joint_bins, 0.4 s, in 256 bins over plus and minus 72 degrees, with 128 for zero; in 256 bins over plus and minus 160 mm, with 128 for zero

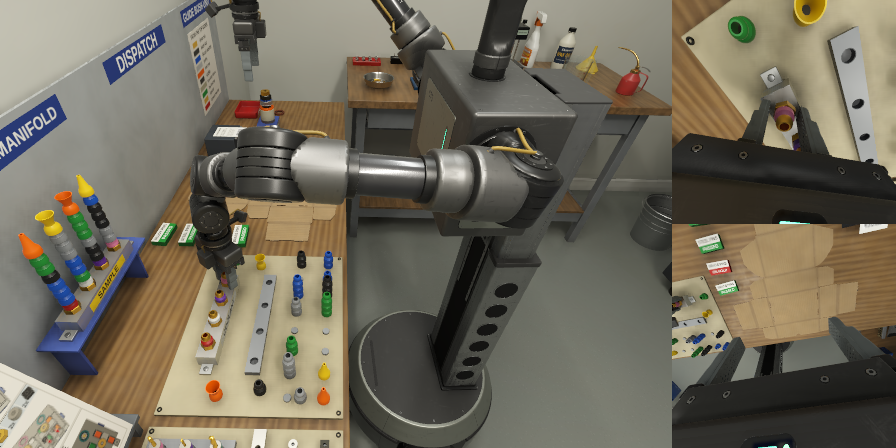R joints 141 20 -136 81 -78 50 136, 556 -288 395, 0 0 -100, 0 -100 0, 110. L joints 101 7 -130 75 -55 20 -151, 603 135 45, 0 0 -100, -74 67 0, 36. Torso joints 756. Base. Camera 379 735 726, -4 -76 -65, -100 4 2

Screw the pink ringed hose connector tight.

128 128 128 128 128 128 128 255 122 131 142 124 114 121 186 83 128 128 128 128
